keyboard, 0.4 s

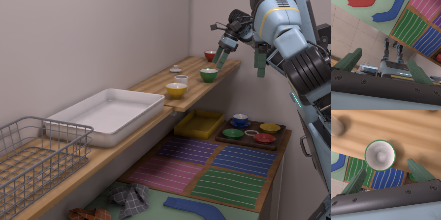R 228 401 1785, -42 91 -3, -6 1 100, 100. L 292 300 1260, 0 100 0, 12 0 99, 110. Base. Camera 842, 0 33 94, 100 0 0

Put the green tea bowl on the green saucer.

R> a26 f6 s12 z5
